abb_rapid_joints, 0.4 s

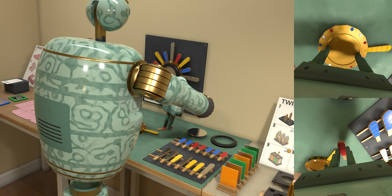R joints 70 14 -71 73 114 -116 -60, 490 -45 51, -24 12 -96, -44 -90 0, 19. L joints 102 28 -125 105 102 -67 90, 444 142 28, 0 0 -100, -9 -100 0, 81. Torso joints 302. Base. Camera -728 -812 667, 76 56 -31, 60 -80 5
T_ROB_R: MoveAbsJ [69.8,13.7,-70.6,73.2,113.9,-116.1,-60.1], vmax, fine, tool0;
T_ROB_R: g_MoveTo 18.8;
T_ROB_L: MoveAbsJ [101.8,28.4,-124.8,104.6,101.7,-66.9,90.5], vmax, fine, tool0;
T_ROB_L: g_MoveTo 80.5;
Set_torso [301.7];
Set_base [0.0,0.0,0.0];

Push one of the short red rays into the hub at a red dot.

T_ROB_R: MoveAbsJ [70.4,6.0,-70.5,64.4,107.3,-107.7,-48.4], vmax, fine, tool0;
T_ROB_R: g_MoveTo 0.3;
T_ROB_L: MoveAbsJ [101.9,28.1,-125.0,104.6,101.7,-67.3,90.6], vmax, fine, tool0;
T_ROB_L: g_MoveTo 87.1;
